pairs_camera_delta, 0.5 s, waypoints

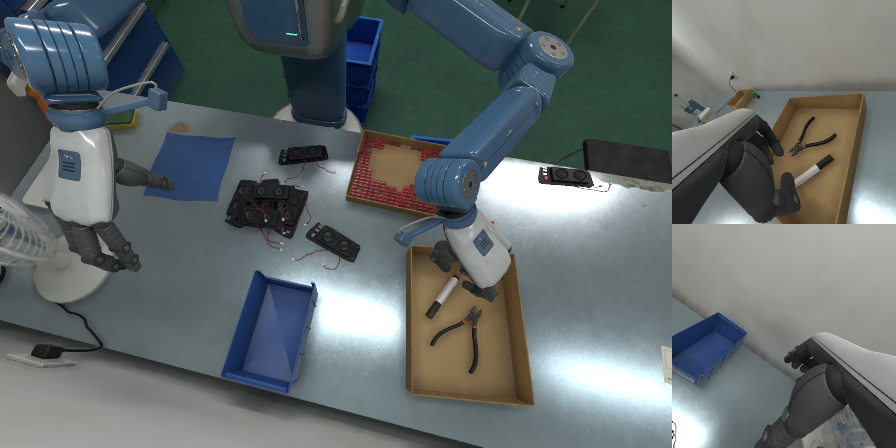R -351 -3 566, 2 37 93, -22 91 -36, 136, tips 21 -15 175, 30 148 177, 6 149 178, -18 150 173, -40 147 146. L 270 120 690, 4 40 92, -71 -63 30, 18, tips 24 -38 154, 24 -95 156, 9 -62 105, -14 -57 94, -30 -55 85. Camera 830, -2 -38 -93

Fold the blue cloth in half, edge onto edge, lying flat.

R: position x=+0 y=+0 z=+0 rotation rx=-0.1 ry=+0.0 rz=+0.0 | L: position x=+0 y=+1 z=+0 rotation rx=+0.2 ry=-0.1 rz=+0.0 grip=+29 thumb thumb_x=+0 thumb_y=+26 thumb_z=+20 index index_x=-3 index_y=-32 index_z=+21 middle middle_x=-1 middle_y=+0 middle_z=+0 little little_x=+0 little_y=+1 little_z=-1
